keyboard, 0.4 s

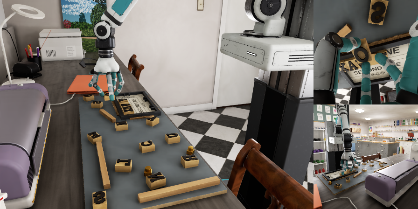R -199 346 995, 0 100 -1, 82 1 58, 40, tips 0 -27 147, 109 -36 133, 15 21 146, -17 25 147, -109 -36 133. Base. Camera 436, 0 37 93, 100 -1 0

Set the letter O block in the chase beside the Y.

> d34 f14 w69 x15
